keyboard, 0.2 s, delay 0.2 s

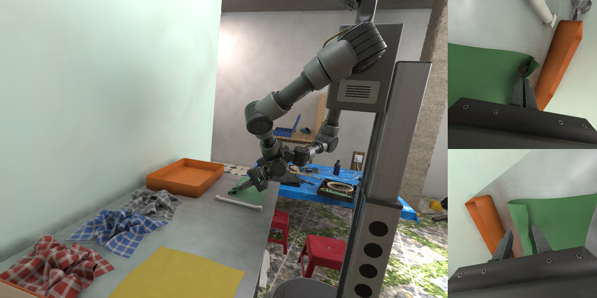R 184 405 1217, -69 69 23, 66 72 -22, 40. L 116 421 1084, -74 62 26, -59 -79 19, 2. Base. Camera 452, 2 21 98, 100 -8 0

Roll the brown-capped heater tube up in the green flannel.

L> x2
